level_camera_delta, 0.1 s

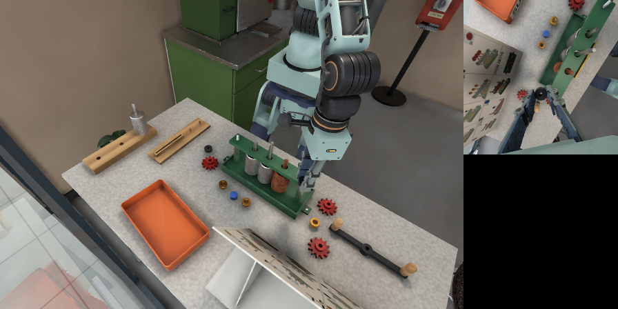R 191 484 358, 0 100 0, -3 0 100, 28. Base. Camera 671, 2 75 67, 100 -2 0

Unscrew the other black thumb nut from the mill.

R490518483499553500490
